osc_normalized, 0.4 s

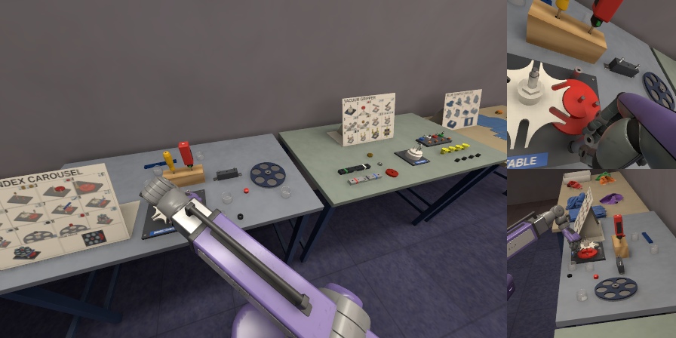R 438 393 59, -19 8 -98, 90 -39 -21, 10, tips 15 35 122, 23 61 123, 6 60 123, -8 29 64, -17 31 56. Base. Camera 39 166 644, 74 -6 -67, -8 -100 0

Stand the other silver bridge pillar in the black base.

[-0.015, 0.019, -0.034, -0.006, -0.035, -0.002, 1.00, 0.000, 0.000, 0.000, 0.000, 0.000, 0.000, 0.000, 0.000, 0.000, 0.000, 0.000, 0.000, 0.000, 0.000, 0.000, 0.000, 0.000, 0.000]
